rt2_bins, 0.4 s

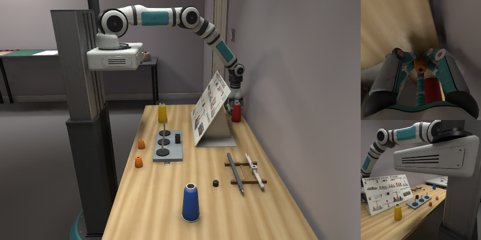R 672 232 22, 0 0 -100, 21 -98 0, 26, tips 0 -22 146, 20 -7 146, 13 17 146, -12 16 147, -20 -6 147. Base. Camera 320 -1226 589, 2 92 -39, 100 -3 -2

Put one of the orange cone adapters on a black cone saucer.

0 127 127 176 127 129 128 237 128 128 128 128 128 128 128 128 128 128 128 128 128 128 128 128 128 128
